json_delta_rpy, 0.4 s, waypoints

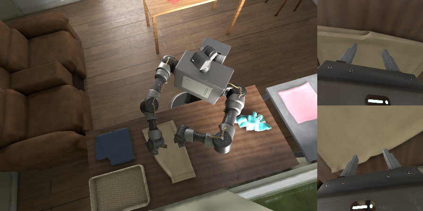R 644 -71 70, 0 0 -100, 70 71 0, 69. L 499 69 70, 0 0 -100, 70 71 0, 69. Base. Camera 694 89 1367, -27 -23 -93, -50 87 -7

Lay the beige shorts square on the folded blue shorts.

{"right": {"position": {"x": 3.0, "y": 1.8, "z": -50.5}, "rotation": {"roll": 0.4, "pitch": -0.3, "yaw": 0.5}}, "left": {"position": {"x": 5.1, "y": -1.3, "z": -51.2}, "rotation": {"roll": -0.3, "pitch": -0.4, "yaw": 0.5}}}
